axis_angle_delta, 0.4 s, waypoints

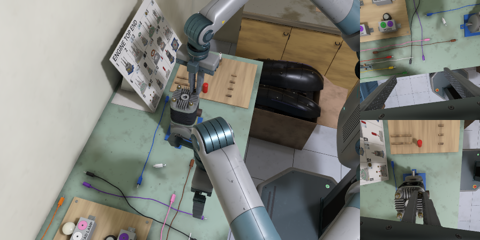R 628 -2 1043, 0 0 -100, -99 17 0, 13. L 505 376 1100, 0 0 -100, 1 -100 0, 128. Base. Camera 466 737 1924, 16 -55 -82, -96 -29 0

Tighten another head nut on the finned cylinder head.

right position: 0.0 -0.1 0.1; rotation: 0.00 0.00 1.00 31.5; gripper: 2.8
left position: 0.0 0.0 0.0; rotation: 0.56 0.31 -0.76 0.2
base: 0.0 0.0 0.0
